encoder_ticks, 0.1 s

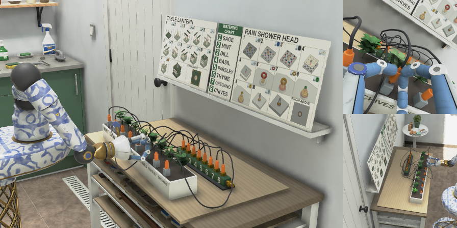R joints 108 59 34 118 -90 -58 97, 390 -382 991, 100 -4 -6, -5 -100 0, 6, tips 0 -14 132, 6 6 131, -4 9 130. Torso joints 577. Base. Camera -369 -1752 1623, 50 81 -31, 85 -53 0
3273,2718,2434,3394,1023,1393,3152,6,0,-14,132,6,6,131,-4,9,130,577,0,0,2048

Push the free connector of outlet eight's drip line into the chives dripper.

3272,2724,2430,3392,1022,1393,3148,0,0,2,121,-10,-6,114,8,-4,115,577,0,0,2048
